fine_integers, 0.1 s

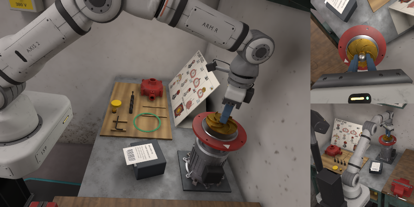R 733 46 284, 0 0 -100, 39 92 0, 23. Base. Camera 507 -429 637, 1 82 -58, 99 7 11
73340,4555,28355,-6167,-30786,1,2262,0,0,0

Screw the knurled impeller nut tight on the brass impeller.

73365,4561,28422,-5956,-30819,5,0,3,1,0
